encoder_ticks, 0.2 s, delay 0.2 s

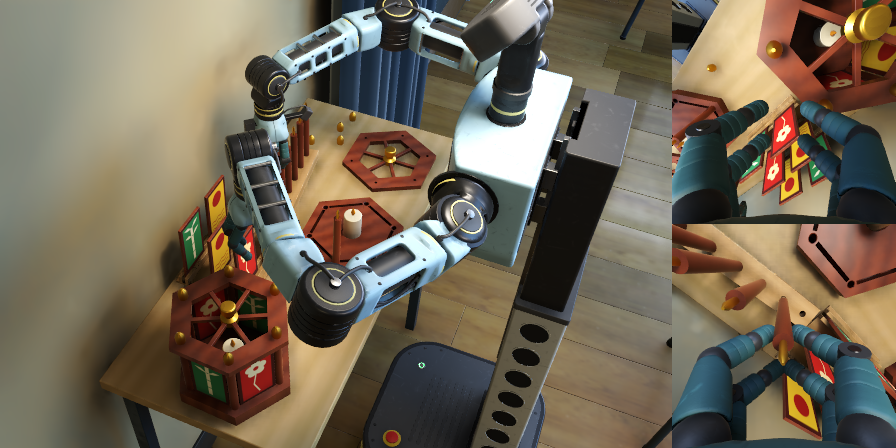R joints 97 11 -99 72 -81 84 107, 519 -8 166, 0 0 -100, -69 73 0, 10, tips 19 -14 130, 19 13 130, -19 6 128, -19 -6 128. L joints 117 70 -105 119 -77 95 92, 405 279 245, 0 0 -100, 72 69 0, 27, tips 18 22 131, 19 -22 131, -19 -22 131, -19 22 131. Torso joints 695. Base. Camera -65 1085 1285, 25 -64 -73, -92 -39 2
3153,2171,916,2873,1127,3006,3267,10,19,-14,130,19,13,130,-19,6,128,-19,-6,128,3383,2846,858,3400,1175,3133,3094,27,18,22,131,19,-22,131,-19,-22,131,-19,22,131,695,0,0,2048

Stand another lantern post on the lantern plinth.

3209,2154,955,2968,1164,3047,3382,0,19,-4,126,19,-2,125,-19,-1,125,-19,2,124,3383,2847,858,3400,1175,3133,3093,28,19,22,131,19,-22,131,-19,-22,131,-19,22,131,695,0,0,2048
